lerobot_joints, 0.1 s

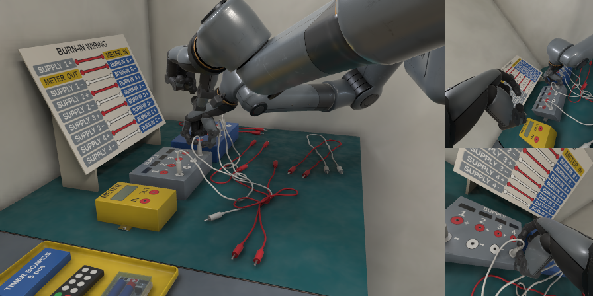R joints 20 28 -42 102 -2 -81 71, 580 -142 69, 5 2 -100, 94 -35 5, 0, tips 15 33 107, 25 55 104, 6 45 63, -14 42 57. L joints 34 92 -55 137 25 -13 56, 498 119 262, 31 -33 -89, -63 64 -45, 7, tips 17 -30 108, 25 -63 109, 6 -44 75, -13 -40 66. Torso joints 702. Base. Camera 252 762 424, 26 -90 -35, -96 -28 0
{"right_j1.pos": 19.9, "right_j2.pos": 28.1, "right_j3.pos": -41.7, "right_j4.pos": 102.1, "right_j5.pos": -1.9, "right_j6.pos": -80.5, "right_j7.pos": 70.5, "right_grip.pos": 0, "right_thumb_x.pos": 14.9, "right_thumb_y.pos": 33.4, "right_thumb_z.pos": 106.5, "right_index_x.pos": 24.8, "right_index_y.pos": 54.6, "right_index_z.pos": 103.5, "right_middle_x.pos": 5.6, "right_middle_y.pos": 45.0, "right_middle_z.pos": 63.5, "right_ring_x.pos": -13.5, "right_ring_y.pos": 42.3, "right_ring_z.pos": 56.8, "left_j1.pos": 33.6, "left_j2.pos": 92.0, "left_j3.pos": -55.2, "left_j4.pos": 137.1, "left_j5.pos": 24.8, "left_j6.pos": -12.6, "left_j7.pos": 55.6, "left_grip.pos": 7, "left_thumb_x.pos": 17.4, "left_thumb_y.pos": -29.9, "left_thumb_z.pos": 107.9, "left_index_x.pos": 25.4, "left_index_y.pos": -63.1, "left_index_z.pos": 109.1, "left_middle_x.pos": 5.6, "left_middle_y.pos": -44.1, "left_middle_z.pos": 75.0, "left_ring_x.pos": -13.1, "left_ring_y.pos": -40.3, "left_ring_z.pos": 66.5, "t1.pos": 702.4, "forward.pos": 0.0, "left.pos": 0.0, "turn_left.pos": 0.0}

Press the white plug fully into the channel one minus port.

{"right_j1.pos": 19.8, "right_j2.pos": 27.7, "right_j3.pos": -42.7, "right_j4.pos": 99.4, "right_j5.pos": -1.9, "right_j6.pos": -79.0, "right_j7.pos": 70.9, "right_grip.pos": 0, "right_thumb_x.pos": 21.0, "right_thumb_y.pos": 57.3, "right_thumb_z.pos": 93.5, "right_index_x.pos": 23.8, "right_index_y.pos": 38.6, "right_index_z.pos": 96.5, "right_middle_x.pos": 5.6, "right_middle_y.pos": 45.2, "right_middle_z.pos": 63.5, "right_ring_x.pos": -13.4, "right_ring_y.pos": 42.6, "right_ring_z.pos": 56.4, "left_j1.pos": 35.4, "left_j2.pos": 91.6, "left_j3.pos": -56.7, "left_j4.pos": 136.6, "left_j5.pos": 26.4, "left_j6.pos": -12.8, "left_j7.pos": 54.6, "left_grip.pos": 8, "left_thumb_x.pos": 17.3, "left_thumb_y.pos": -29.9, "left_thumb_z.pos": 107.9, "left_index_x.pos": 25.7, "left_index_y.pos": -63.4, "left_index_z.pos": 109.0, "left_middle_x.pos": 5.6, "left_middle_y.pos": -43.9, "left_middle_z.pos": 74.7, "left_ring_x.pos": -13.2, "left_ring_y.pos": -40.6, "left_ring_z.pos": 66.4, "t1.pos": 701.2, "forward.pos": 0.0, "left.pos": 0.0, "turn_left.pos": 0.0}
